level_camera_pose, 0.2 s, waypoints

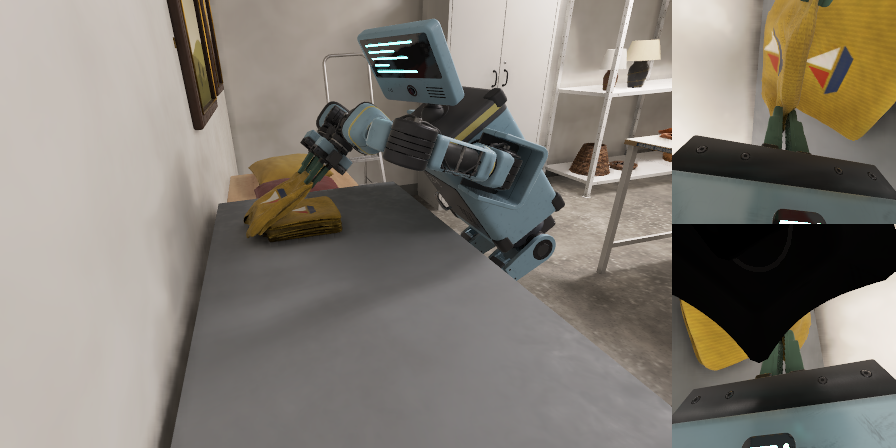R -123 326 1159, -56 66 -50, -69 -71 -16, 6. L -94 325 1039, -68 69 -24, 69 72 13, 6. Base. Camera 483, -2 41 91, 100 6 0
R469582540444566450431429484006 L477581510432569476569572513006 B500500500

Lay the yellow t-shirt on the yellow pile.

R473585541445567450430430484004 L480585511433570476569571513005
